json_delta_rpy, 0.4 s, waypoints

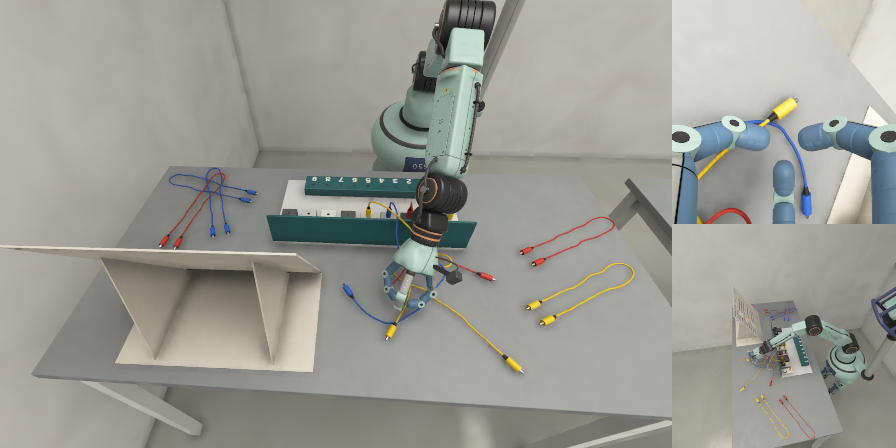R 657 -258 60, 49 -34 -80, -16 -94 31, 26, tips 0 -21 133, 18 10 132, -18 10 133. Base. Camera 968 -420 688, -67 6 -74, 11 99 -2

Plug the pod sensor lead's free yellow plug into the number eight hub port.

{"arm": {"position": {"x": 26.5, "y": -16.3, "z": -21.4}, "rotation": {"roll": 0.5, "pitch": 0.1, "yaw": -5.5}, "thumb": {"thumb_x": 0.0, "thumb_y": 0.1, "thumb_z": 0.1}, "index": {"index_x": 0.2, "index_y": 0.1, "index_z": 0.1}, "middle": {"middle_x": -0.2, "middle_y": 0.1, "middle_z": 0.1}}}
